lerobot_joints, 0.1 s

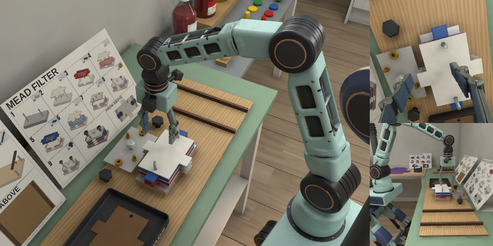R joints 4 21 15 98 -6 62 -88, 508 65 923, 0 0 -100, -98 -19 0, 76. Torso joints 240. Base. Camera -52 665 1824, 42 -54 -73, -79 -62 1
{"j1.pos": 4.1, "j2.pos": 21.2, "j3.pos": 14.9, "j4.pos": 97.8, "j5.pos": -6.1, "j6.pos": 61.8, "j7.pos": -88.4, "grip.pos": 55, "t1.pos": 239.5, "forward.pos": 0.0, "left.pos": 0.0, "turn_left.pos": 0.0}

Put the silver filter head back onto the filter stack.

{"j1.pos": 1.5, "j2.pos": 28.0, "j3.pos": 14.9, "j4.pos": 87.5, "j5.pos": -7.6, "j6.pos": 65.4, "j7.pos": -86.3, "grip.pos": 35, "t1.pos": 239.5, "forward.pos": 0.0, "left.pos": 0.0, "turn_left.pos": 0.0}
